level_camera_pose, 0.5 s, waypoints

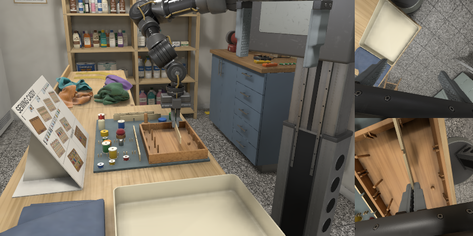R -3 419 1105, 0 100 0, 99 -1 14, 3. L 144 59 457, 0 100 0, 60 0 -80, 110. Base. Camera 505, 0 34 94, 100 -1 0
R499605526500600500599499514003 L536515364500600500560500420110 B500500500

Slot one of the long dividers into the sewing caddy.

R502608523500600500598500522000
